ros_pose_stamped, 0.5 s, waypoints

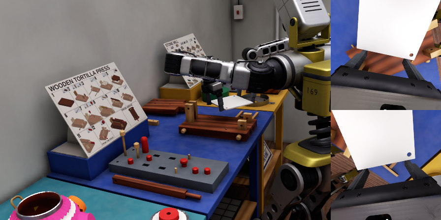R 426 -6 119, 0 13 -99, 100 -2 0, 100. L 428 166 117, 1 -15 -99, -100 2 -2, 100. Base. Camera -892 969 643, 87 -36 -33, -41 -91 -9
right_pose: {position: {x: 0.4257, y: -0.0056, z: 0.1187}, orientation: {x: -0.713, y: -0.698, z: -0.047, w: 0.048}}
right_gripper: {position: 0.1003}
left_pose: {position: {x: 0.4285, y: 0.1661, z: 0.1172}, orientation: {x: 0.698, y: -0.712, z: 0.059, w: 0.048}}
left_gripper: {position: 0.0998}
base: {forward: 0.0000, left: 0.0000, turn_left: 0.000}

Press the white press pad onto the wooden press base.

right_pose: {position: {x: 0.4402, y: 0.0561, z: 0.1151}, orientation: {x: -0.575, y: -0.815, z: -0.045, w: 0.061}}
right_gripper: {position: 0.1002}
left_pose: {position: {x: 0.3853, y: 0.2082, z: 0.1131}, orientation: {x: 0.814, y: -0.574, z: 0.073, w: 0.048}}
left_gripper: {position: 0.0996}
